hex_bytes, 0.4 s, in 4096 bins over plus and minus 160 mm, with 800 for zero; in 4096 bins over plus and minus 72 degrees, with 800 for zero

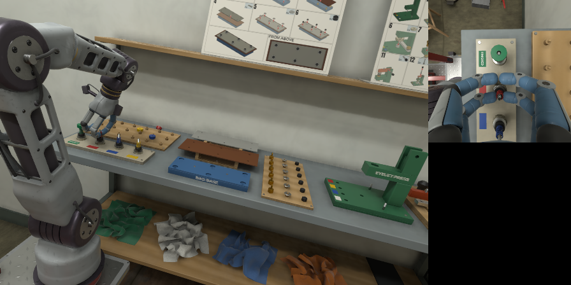R -352 343 809, -35 94 6, 20 1 98, 1, tips 18 -9 129, 18 7 128, -18 12 130, -18 -12 130. Base. Camera 379, 6 36 93, 99 -15 0

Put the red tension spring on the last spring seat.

7FF7FE7FD800800800EB68007B280C80085081180086181780079E817800800800
